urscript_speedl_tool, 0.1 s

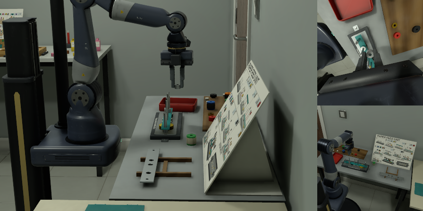R 59 431 1850, 1 100 0, 99 -1 -17, 21. Base. Camera 570, -1 27 96, 100 2 0

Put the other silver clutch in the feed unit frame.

speedl(in_tool([-0.161, -0.074, 0.006, 0.01, 0.01, -0.24]), a=5)
rq_move(255)
set_base([0.000, 0.000, 0.00])
